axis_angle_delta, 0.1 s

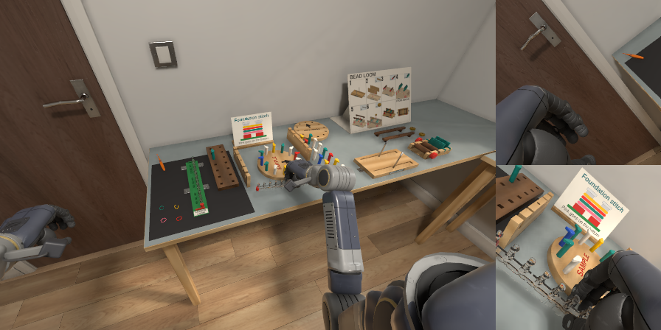R 552 -331 73, 26 0 -97, 97 -1 26, 6, tips 16 35 124, 21 57 126, 3 56 125, -12 54 122, -27 53 109. L 489 286 171, 34 0 -94, -94 0 -34, 21, tips 15 -29 124, 21 -65 126, 4 -65 126, -12 -65 122, -27 -67 109. Base. Camera 113 -26 597, 72 -24 -65, -32 -95 0

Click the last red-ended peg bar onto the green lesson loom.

right position: 0.1 2.5 3.4; rotation: 0.00 0.02 1.00 3.0; gripper: 0.0; thumb: 0.0 1.6 -0.6; index: -0.1 -1.1 -0.4; middle: 0.0 -0.4 -0.2; ring: 0.0 -0.2 0.0; little: 0.0 0.0 0.0
left position: 0.0 0.0 0.0; gripper: 2.1; thumb: 0.0 0.1 0.0; index: 0.0 -0.1 0.0; middle: 0.0 0.0 0.0; ring: 0.0 0.0 0.0; little: -0.1 0.0 0.0
base: 0.0 0.0 0.0
